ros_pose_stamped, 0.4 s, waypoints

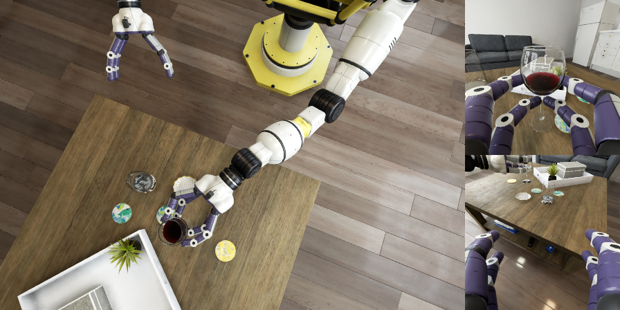R 711 -529 613, 75 32 -58, 44 -90 6, 202, tips 29 -117 235, 29 116 235, -29 116 235, -29 -116 235. L 1226 -138 627, 89 -44 -15, -44 -90 0, 82, tips 29 54 234, 29 -54 234, -29 -14 234, -29 14 234. Camera 1098 26 1592, -19 -8 -98, -35 94 -1
right_pose: {position: {x: 0.7106, y: -0.5292, z: 0.6134}, orientation: {x: -0.863, y: -0.215, z: -0.451, w: 0.075}}
right_gripper: {position: 0.2017}
right_thumb: {thumb_x: 0.0295, thumb_y: -0.1166, thumb_z: 0.2346}
right_index: {index_x: 0.0295, index_y: 0.1164, index_z: 0.2347}
right_middle: {middle_x: -0.0295, middle_y: 0.1164, middle_z: 0.2347}
right_ring: {ring_x: -0.0295, ring_y: -0.1164, ring_z: 0.2347}
left_pose: {position: {x: 1.2260, y: -0.1382, z: 0.6266}, orientation: {x: 0.737, y: -0.173, z: 0.636, w: 0.149}}
left_gripper: {position: 0.0822}
left_thumb: {thumb_x: 0.0294, thumb_y: 0.0539, thumb_z: 0.2343}
left_index: {index_x: 0.0295, index_y: -0.0539, index_z: 0.2343}
left_middle: {middle_x: -0.0295, middle_y: -0.0140, middle_z: 0.2339}
left_ring: {ring_x: -0.0295, ring_y: 0.0144, ring_z: 0.2340}

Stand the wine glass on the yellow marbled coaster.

right_pose: {position: {x: 0.7106, y: -0.5292, z: 0.6135}, orientation: {x: -0.863, y: -0.215, z: -0.451, w: 0.074}}
right_index: {index_x: 0.0295, index_y: 0.1163, index_z: 0.2347}
right_middle: {middle_x: -0.0295, middle_y: 0.1163, middle_z: 0.2347}
left_pose: {position: {x: 1.2500, y: 0.0160, z: 0.6230}, orientation: {x: 0.753, y: -0.048, z: 0.655, w: 0.038}}
left_gripper: {position: 0.0676}
left_thumb: {thumb_x: 0.0295, thumb_y: 0.0454, thumb_z: 0.2331}
left_index: {index_x: 0.0295, index_y: -0.0410, index_z: 0.2326}
left_middle: {middle_x: -0.0295, middle_y: -0.0014, middle_z: 0.2289}
left_ring: {ring_x: -0.0295, ring_y: 0.0017, ring_z: 0.2290}
